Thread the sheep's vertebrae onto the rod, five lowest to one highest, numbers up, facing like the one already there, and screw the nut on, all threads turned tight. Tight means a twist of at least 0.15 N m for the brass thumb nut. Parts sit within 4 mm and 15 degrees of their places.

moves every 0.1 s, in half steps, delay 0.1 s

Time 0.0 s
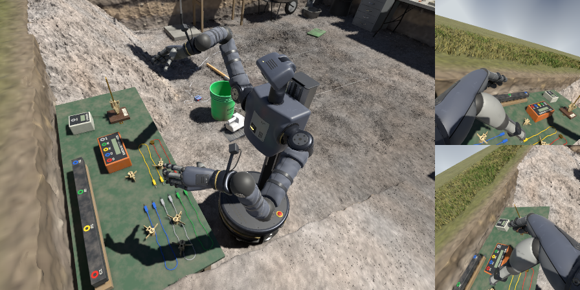C546 R437638507434554448441506581096t515488623i521606624m504606625r487607622l472604602e512633584 L477657374451551571587529539096t515512623i521394624m504394625r487393622l472396602e553712366

hold
R500496500 L500496500
R500488500e500488500 L500488500e500488500
R500476500e500474500 L500476500e500476500
R503464501e500464500 L501464502e500464500
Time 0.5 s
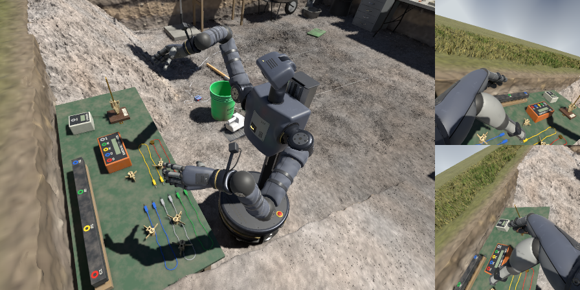C546 R437635507434554448441506581096t515488623i521606624m504606625r487607622l472604602e512630584 L476654374451551571587529539096t515512623i521394624m504394625r487393622l472396602e552709366

R503454501e502458499 L503454501e499456498
R500448500e501454497 L503446501e497450499
R500452500e499456498 L500452500e497454499
R500458500e500458500 L499458498e500458500
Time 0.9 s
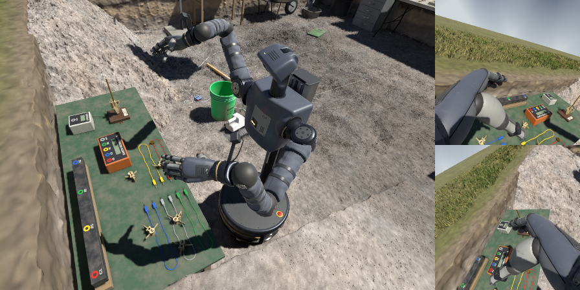C546 R437625507434554448441506581096t515488623i521606624m504606625r487607622l472604602e512623583 L477645374451551571587529539096t515512623i521394624m504394625r487393622l472396602e552702366

R500460500e500460500 L499462498e500460500
R500458500e500460500 L500458500e500460500
R500462500e500460500 L501460502e500462500
R500462500e500460500 L501460502e500460500
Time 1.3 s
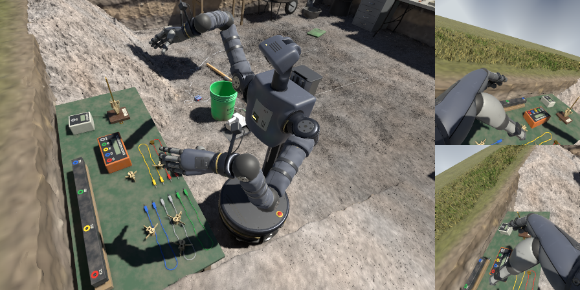C546 R437616507434554448441506581096t515488623i521606624m504606625r487607622l472604602e512612583 L477635374451551571587529539096t515512623i521394624m504394625r487393622l472396602e552690366

R500458500e500460500 L500460500e500460500
R500458500e500460500 L500458500e500458500
R500460500e500460500 L500460500e500460500
R500462500e500460500 L500462500e500462500
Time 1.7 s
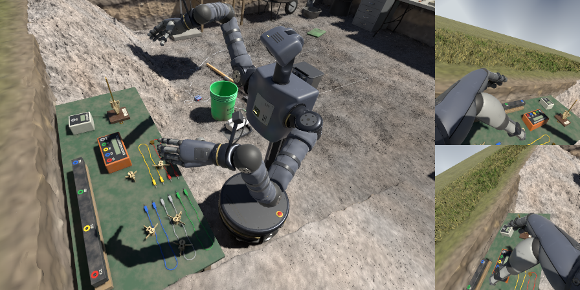C546 R437607507434554448441506581096t515488623i521606624m504606625r487607622l472604602e512603583 L477626374451551571587529539096t515512623i521394624m504394625r487393622l472396602e552682366

R500462500e500460500 L500462500e500462500
R500462500e500460500 L500462500e500462500
R501460502e500460500 L500460500e500460500
R501464502e499462503 L502464499e503464501
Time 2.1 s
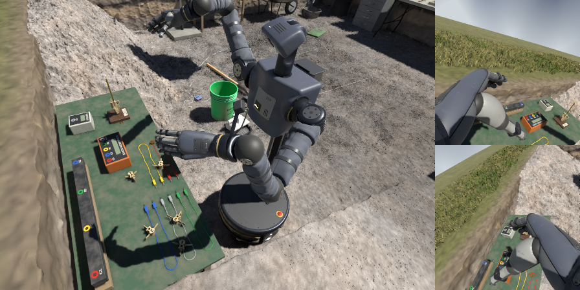C546 R437598507434554448441506581096t515488623i521606624m504606625r487607622l472604602e512594583 L476618374451551571587529539096t515512623i521394624m504394625r487393622l472396602e552673366

R500474500e496468504 L502474499e505472502
R500488500e496482502 L500488500
hold
hold
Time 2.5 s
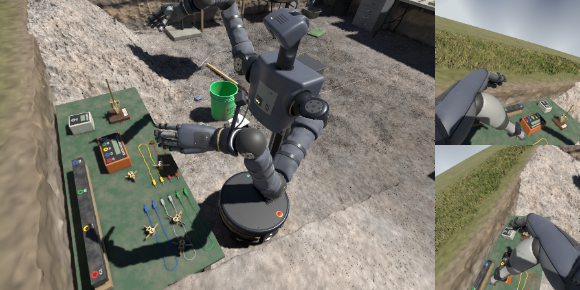C546 R437595508434554448441506581096t515488623i521606624m504606625r487607622l472604602e512590584 L477614374451551571587529539096t515512623i521394624m504394625r487393622l472396602e553670366

hold
hold
hold
Lm500503500
Li498500500m500520498r500513502l500503502
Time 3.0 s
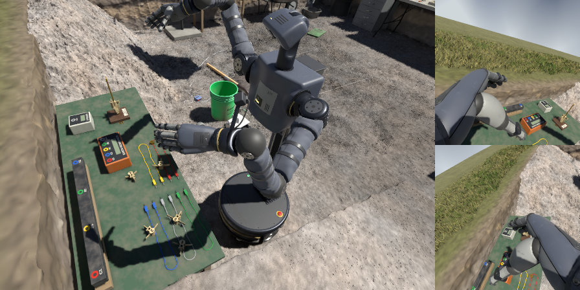C546 R437595508434554448441506581096t515488623i521606624m504606625r487607622l472604602e512590584 L477614374451551571587529539096t515512623i521394624m504394625r487393622l472396602e553669366

Li496500500m500547483r501546492l502524507
Li495500500m502555459r502560468l506556494
Lm503537455r502547450l507560465
Li498500500m502513469r502519457l504535454
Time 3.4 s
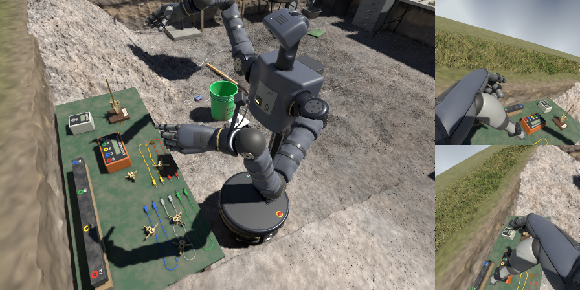C546 R437595507434554448441506581096t515488623i521606624m504606625r487607622l472604602e512590584 L476614374451551571587529539074t515512623i517395624m505451595r488451600l476442604e553669366

Ll501507468
Ll500499487
L500500500t500499500i500502500r500500497l501499495
R501514506502500499500 L500514500499498498500t500490501i500510501
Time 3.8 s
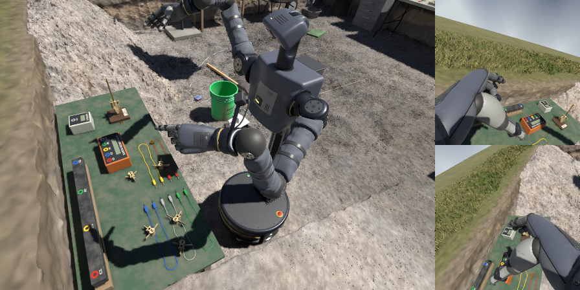C546 R437595508434554448441506581096t515488623i521606624m504606625r487607622l472604602e512590584 L476614374451551571587529539072t515512623i515395624m506456575r490460568l478461562e553669366

R502532517504500496500 L499536503498494496500t500486501i500513501
R500552531507500492500 L497560504495488494500t500485501i500515501
R500572540510500488500 L496580504494484492500t500487500i500514500
R500590549513500485500 L494598505492482488500t500487500i500513500
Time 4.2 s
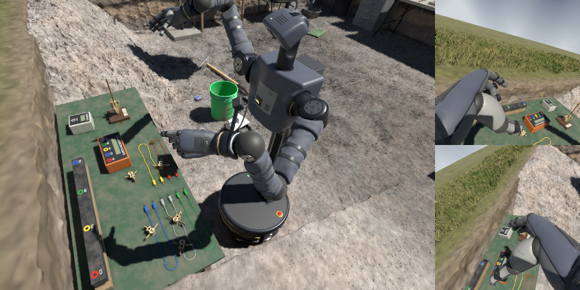C546 R437602511435557450441505581096t515488623i521606624m504606625r487607622l472604602e511594587 L476622374450553568586527543051t515498624i515409625m506456575r490460567l479461560e555675367

R499602556514500484500 L492614506491480487500t500487500i500512500
R499610561514500484500 L492622506491478487500t500489500i500512500
R498612564514500484500 L493624508493478486500t500491500i500512500
R500594554513500485500 L495604507494482487500t500491500i500505500
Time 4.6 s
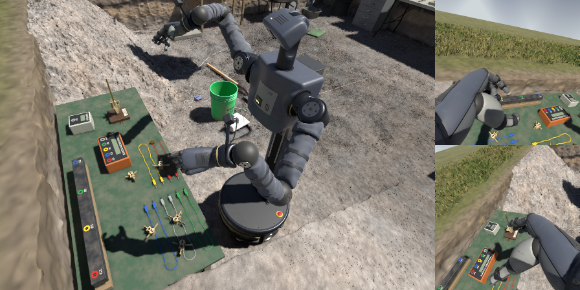C546 R438627525444570456442504581096t515488623i521606624m504606625r487607622l472604602e505620598 L474649375445563555580522555024t515481624i515428625m506456575r490460567l479461560e567693371

R501570538512500487500e495568516 L496578504496486491500t500492500i500505500
R499556530511500490500e540494518 L496564502496488493500t500497499i500506499m500500499r500500499l500500499e515530521
R503552532510502493500e563462518 L498560501496490493500t499500500i500501500
R505566542511502490500e566462516 L499574503497488490500t500495499i500504499
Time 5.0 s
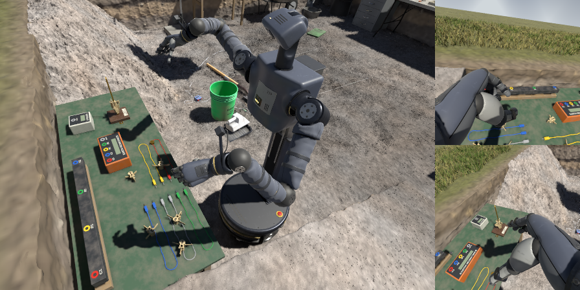C546 R437641532450577461441503581096t515488623i521606624m504606625r487607622l472604602e506627601 L473665376444568548576519562013t515474624i516434625m506456574r490460566l479461560e571699375

R501590555513500485500 L494600505496482487500t501484496i502513496m500500498r500499498l500500498
R497598562513500485500 L490620507495478485500t500497500i500502500m500500501r500499500l500500501
R499590561513500485500 L488624508494478483500t501493498i501507498m500500499r500500499l500500499
R501570551512500487500 L492624506496478484500t499507502i498492502m500500501r500500501l500500501
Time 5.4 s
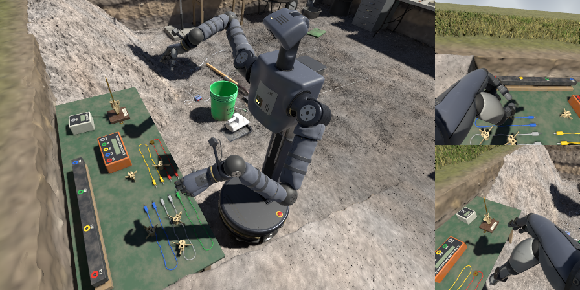C546 R438661545458585469441501581096t515488623i521606624m504606625r487607622l472604602e522619604 L472689376446575537568514572002t515466623i516441624m506456574r490459565l478461559e577709384

R503548541509502491500 L493624504496476484500
R502528526 L491624504496476484500
R499510512 L489624505498478483500t500503501r500500501
R499502503502500499500 L490624507498478483500
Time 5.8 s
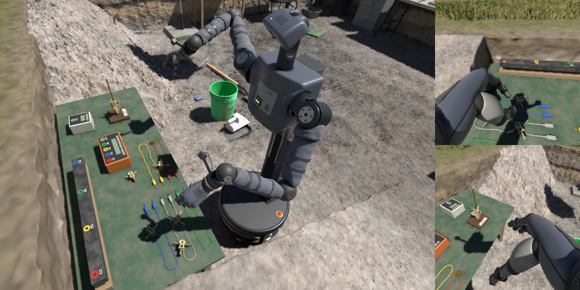C546 R438671552463589473442500581096t515488623i521606624m504606625r487607622l472604602e525617604 L470716377450582527556508582010t515471624i515436625m506456574r490460566l478461559e580716395

L492624506498476483500
L491616504499478485500e495508525
L493602504500482487500e492500506
L496582500499484489500e490498503
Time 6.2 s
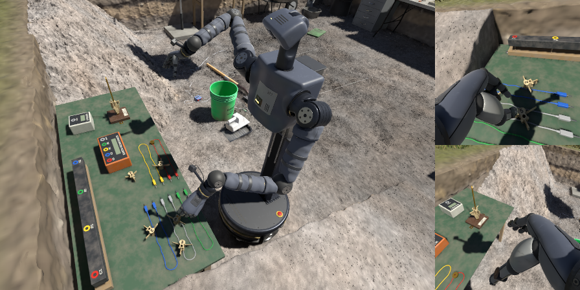C546 R438671553463589474442500581096t515488623i521606624m504606625r487607622l472604602e524617604 L468742378456588519543502590011t515472625i515435625m506456574r490460566l478461559e579719401

L495562503500488491500e489496496
L496536502e494494492
L500516500e497498495
L502502499500498500500e499500498
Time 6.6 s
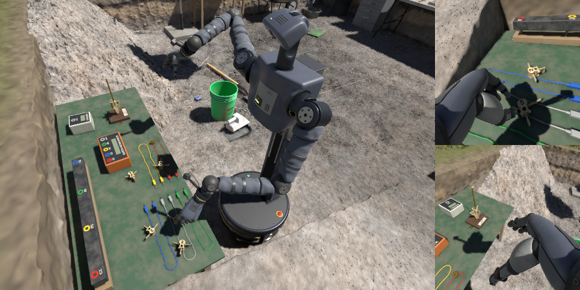C546 R438671552463589474442500581096t515488623i521606624m504606625r487607622l472604602e524617604 L467753378460590516537500593011t515472625i515435625m506456574r490460566l478461559e577718400

hold
L500498500
hold
L497514499
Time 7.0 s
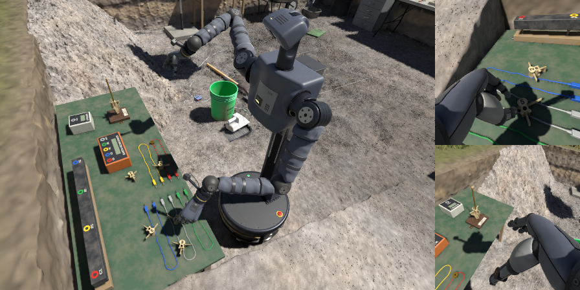C546 R438671552463589474442500581096t515488623i521606624m504606625r487607622l472604602e524617604 L468754378459590516536500593011t515472625i515435625m506456574r490460566l478461559e577718400

L496538497t500499500
L496552497e498500501
L499552498t500498500e499494489
L499540498t500497499i500501500e500494487
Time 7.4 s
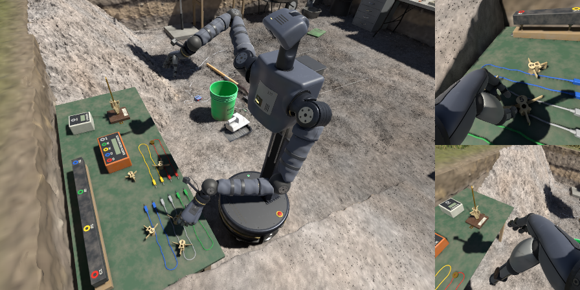C546 R438671552463589474442500581096t515488623i521606624m504606625r487607622l472604602e524617604 L467760378459590516536500593010t515471625i515435625m506456574r490460566l478461559e576718401

L500530500t501492498i501505499m500500499r500500499l501500499
L501518502t500498500i500501500m500501500r500501500l501500500
Lt501495499i501504499m500500499r500500499l500500499
Lt500491497i501509497m500500497r500500497l500500497
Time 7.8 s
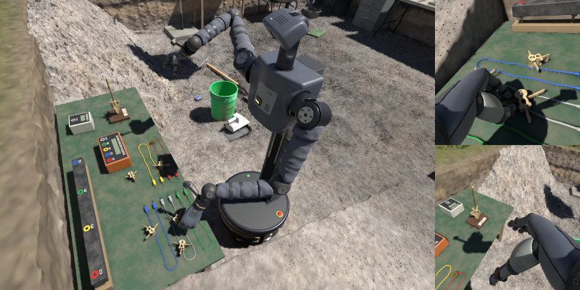C546 R438671552463589474442500581096t515488623i521606624m504606625r487607622l472604602e524617604 L467767378459590516536500593004t515466624i516438625m507457574r490460566l479461559e576718400

Lt499500500i500499500m500500501r500499500l500500501
Lt500498500i500501500m499500500r500499500l501500500
Lt501494499i501505499m500500497r500500497l500499498
Lt501491497i501509497m500500497r500500497l501500497
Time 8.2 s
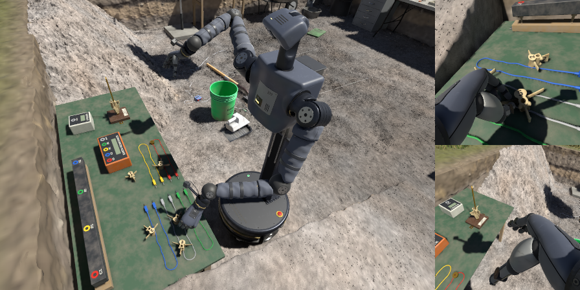C546 R438671552463589474442500581096t515488623i521606624m504606625r487607622l472604602e524617604 L467767378459590516536500593000t515462623i516442624m506456573r490459565l479461558e576718400

Lt500505502i499494502m500500503r500501502l500501502
Lt500500501i500499500m500500503r500500503l500501503
Lt501494498i501505498m500500499r500499499l500499500
Lt501488496i502511497r500500497l501499497
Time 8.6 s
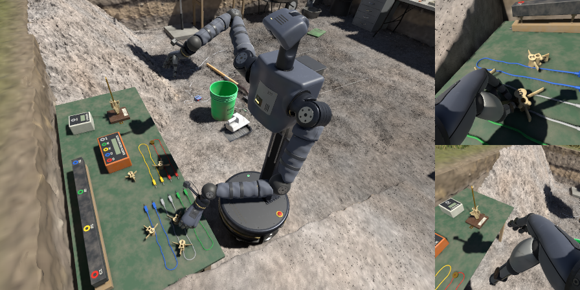C546 R438671552463589474442500581096t515488623i521606624m504606625r487607622l472604602e524617604 L467767378459590516536500593000t515462624i516441624m506457573r490460565l479461559e576718400

Lm500500497r500500497
L502494499m500500497r500500497l501500498
L502484499t501491497i501509497m500500497l500500498
L499464498t501490497m500500497r500500497l500500498
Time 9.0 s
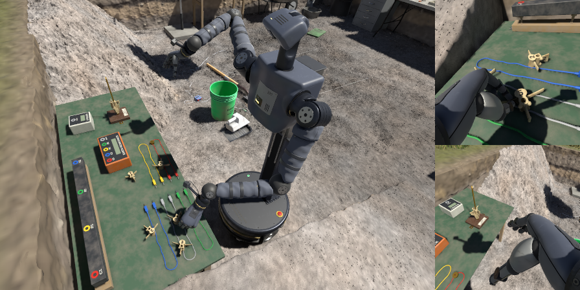C546 R438671552463589474442500581096t515488623i521606624m504606625r487607622l472604602e524617604 L467766378459590516536500593000t516459623i517444624m506456569r490460561l479460555e577718399

L499444498m500500497l500500498
L500424500m500500497r500499497l500499498
L500412500
L500410500t501489496i501510496m500499498l500499498e493486477
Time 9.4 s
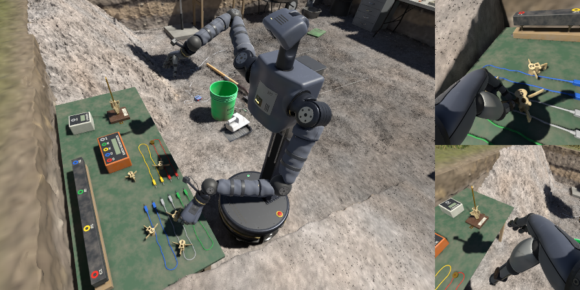C546 R438671552463589474442500581096t515488623i521606624m504606625r487607622l472604602e524617604 L467753378459590515536500593000t516459623i517444624m507456565r490459558l479460552e576716397

L500420500m500499498r499499499
L500436500
L500452500
L500470500
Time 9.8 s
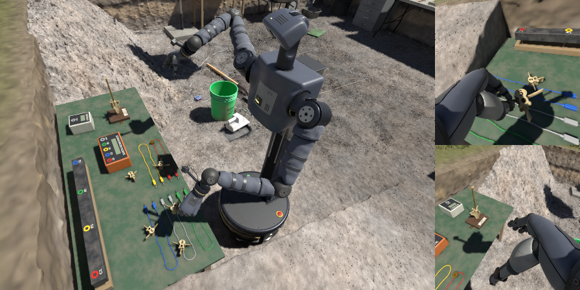C546 R438671552463589474442500581096t515488623i521606624m504606625r487607622l472604602e524617604 L467737378459590515536500593000t515459623i516444624m507455563r490458556l478459551e574714394

L500488500
hold
hold
L500500500
B500500495
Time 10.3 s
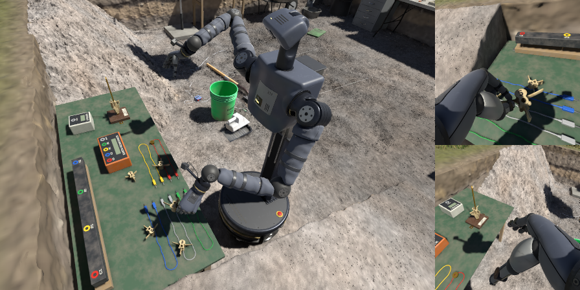C546 R438671552463589474442500581096t515488623i521606624m504606625r487607622l472604602e524617604 L467735378459590516536500593000t515459623i516444624m507455563r490458556l478459551e574714393

B500500487
B500500476
R502500504 L499498503500502500500 B500500467
B500500459
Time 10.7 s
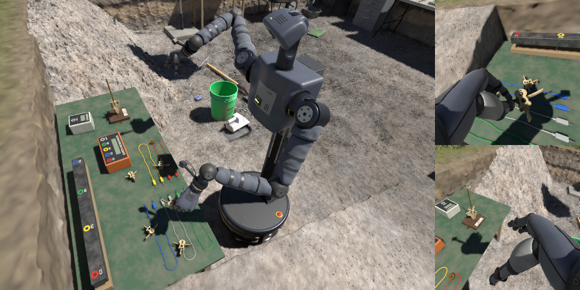C546 R440671557462589475445499583096t515488623i521606624m504606625r487607622l472604602e528617606 L463735382460590517539500592000t515459623i516444624m507455563r490458556l478459551e571714394

R502500504 B500500452
L500500500 B500500445
L498500501 B500500439
B500500433
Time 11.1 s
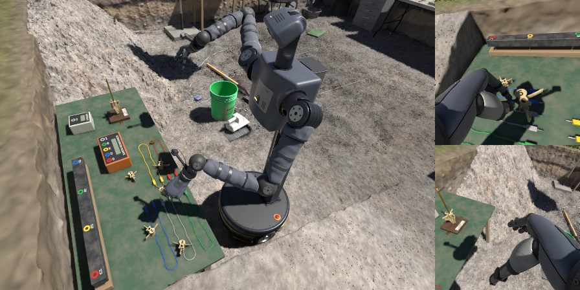C546 R452671577459589481457500590096t515488623i521606624m504606625r487607622l472604602e546616612 L449735400463590523552500585000t515459623i516444624m507455563r490458556l478459551e558714396

R501500502 B500500428
B500500423
R503498501 B500500420
L501500502 B500500418
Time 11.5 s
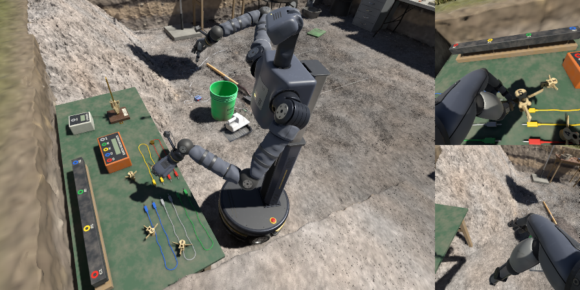C546 R477671607455589491480500598096t515488623i521606624m504606625r487607622l472604602e582616618 L432735435470590531572500570000t515459623i516444624m507455563r490458556l478459551e534714407

B500500417
B500500417
B500500418
B500500420
